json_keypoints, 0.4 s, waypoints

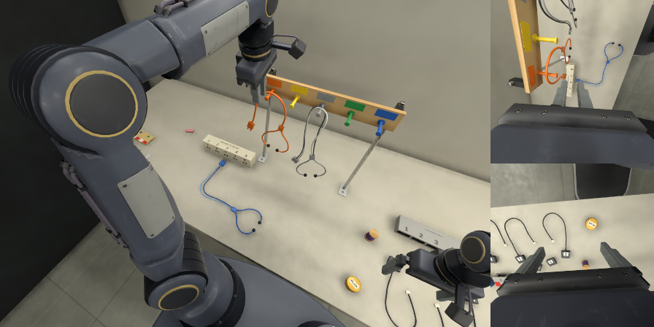R 308 -280 185, 0 0 -100, 0 100 0, 110. L 486 228 439, 22 -1 -98, -98 2 -22, 19. Base. Camera 39 34 770, 54 29 -79, 46 -89 0
{"right": {"points": [308.5, -280.4, 305.4, 308.3, -345.4, 185.4, 308.3, -215.4, 185.3]}, "left": {"points": [460.1, 228.3, 555.7, 466.9, 227.9, 434.3, 505.1, 227.2, 442.8]}, "base": [0.0, 0.0, 0.000]}

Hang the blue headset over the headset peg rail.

{"right": {"points": [308.2, -280.2, 305.5, 308.0, -345.2, 185.5, 308.0, -215.2, 185.4]}, "left": {"points": [456.2, 234.8, 541.2, 451.1, 235.1, 417.6, 510.0, 233.1, 429.8]}, "base": [0.1, -0.1, 0.000]}
